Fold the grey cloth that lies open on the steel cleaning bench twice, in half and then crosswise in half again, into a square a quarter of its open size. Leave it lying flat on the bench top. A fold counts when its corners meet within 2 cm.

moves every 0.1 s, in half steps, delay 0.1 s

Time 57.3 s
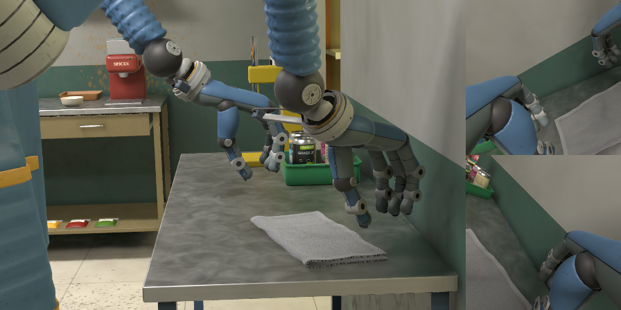C511 R563592574520598509575479563036t527544698i537606700m507605699r478606693e506433507 L510583636519598506407520470036t526456698i537395699m507395700r478394693e394440628

R465486491494452506500 L363486485494500520500
R465492491494452506500 L363488485494500520500
R465496489494452506500 L369490483495500518500
R465502489494452506500 L381494486495500518500
R465506491494452506500 L403498488495500518500
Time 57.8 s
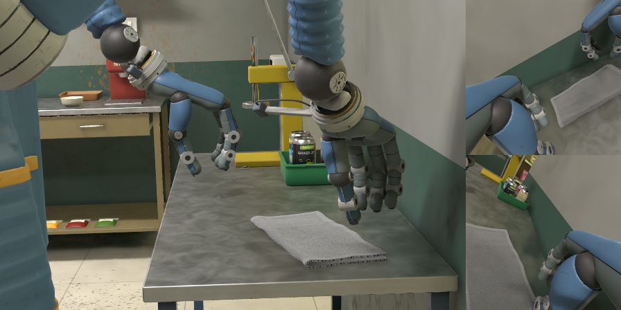C511 R556590573513599509550486586036t527544698i537606700m507605699r478606693e514433487 L483579633510599503405510470036t526456698i537395699m507395700r478394693e380428627

R466512493492452505500 L426502492495500516500
R470518494492452505500 L450502496497500514500
R472522494493452507500
R476524494493452507500
R483524493496452506500
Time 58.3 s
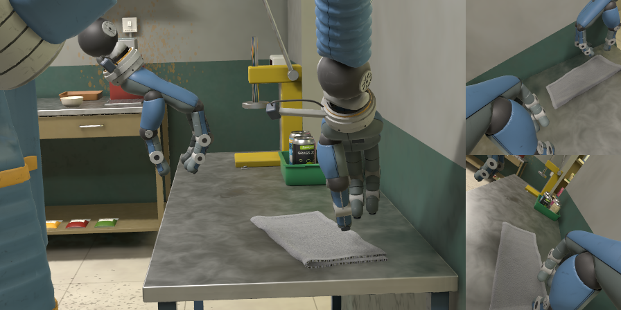C511 R548594571506600505514494599036t527544698i537606700m507605699r478606693e527447466 L468579631501600500405501470036t526456698i537395699m507395700r478394693e375422624

R488522495496452506500
R492518497496454506500e553626438 L494498500
R494514498496458506500
R496508498498464506500
R496504498500474504500
